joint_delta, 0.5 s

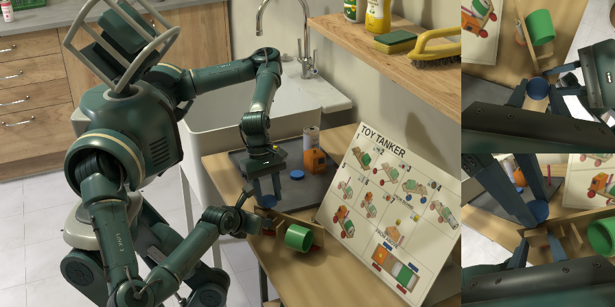R joints 34 49 -62 130 -130 39 3, 366 -13 55, 33 78 -53, 92 -38 0, 39. L joints 99 26 -100 117 -95 70 40, 387 13 108, 16 -19 -97, -80 -61 -1, 42. Torso joints 319. Base. Camera 652 -1309 1005, -23 84 -49, 97 22 -7

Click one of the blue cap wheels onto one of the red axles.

R500500500499500499499490 L496495482496487484504489
